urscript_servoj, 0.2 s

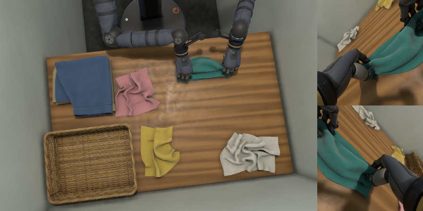R joints 51 5 -69 95 13 -89 65, 534 79 24, 7 1 -100, 99 11 7, 4, tips 15 43 121, 17 63 125, 3 62 125, -13 58 122, -28 59 109. L joints 20 46 -21 111 41 -69 17, 543 272 24, 7 -2 -100, -97 24 -7, 7, tips 16 -43 121, 17 -66 125, 4 -64 125, -13 -59 122, -27 -59 109. Torso joints 640. Base. Camera 784 -112 1169, -9 2 -100, 19 98 0
servoj([0.8898, 0.0954, -1.2032, 1.6538, 0.2231, -1.5581, 1.1274]) # right
rq_move(243) # right
set_thumb([0.015, 0.043, 0.121]) # right
set_index([0.017, 0.063, 0.125]) # right
set_middle([0.003, 0.062, 0.125]) # right
set_ring([-0.013, 0.058, 0.122]) # right
set_little([-0.028, 0.059, 0.109]) # right
servoj([0.3560, 0.8018, -0.3725, 1.9364, 0.7070, -1.1963, 0.3043]) # left
rq_move(236) # left
set_thumb([0.016, -0.043, 0.121]) # left
set_index([0.017, -0.066, 0.125]) # left
set_middle([0.004, -0.064, 0.125]) # left
set_ring([-0.013, -0.059, 0.122]) # left
set_little([-0.027, -0.059, 0.109]) # left
set_torso([0.640])
set_base([0.000, 0.000, 0.0000])

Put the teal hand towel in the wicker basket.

servoj([0.8886, 0.0958, -1.2040, 1.6466, 0.2241, -1.5579, 1.1267]) # right
rq_move(255) # right
set_thumb([0.021, 0.074, 0.102]) # right
set_index([0.020, 0.038, 0.115]) # right
set_middle([0.005, 0.049, 0.120]) # right
set_ring([-0.013, 0.056, 0.122]) # right
servoj([0.3513, 0.8026, -0.3689, 1.9313, 0.7030, -1.1920, 0.3068]) # left
rq_move(255) # left
set_thumb([0.020, -0.073, 0.103]) # left
set_index([0.020, -0.038, 0.115]) # left
set_middle([0.005, -0.051, 0.119]) # left
set_ring([-0.013, -0.058, 0.122]) # left
set_base([0.000, 0.000, 0.0001])
